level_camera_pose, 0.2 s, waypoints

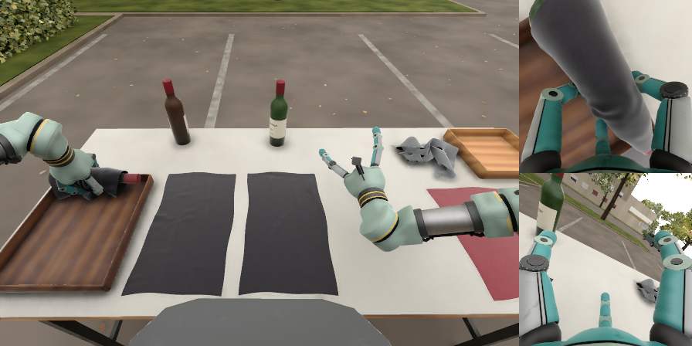R 257 437 512, -1 -1 100, 100 0 1, 142, tips 0 -82 147, 71 41 146, -71 41 147. L -492 530 481, -12 95 29, 0 -29 96, 51, tips 0 46 146, 18 -22 144, -17 -20 144. Base. Head 0 45. Camera 1396, 0 71 70, 100 0 0
R564609378499499600600500501142t500500500i500500500m500500500 L377633370488595529500471596051t500500500i500500500m500500500 B500500500 E500500

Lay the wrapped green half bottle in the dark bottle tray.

L377633369488595529500471596037t500478495i493516495m506514496
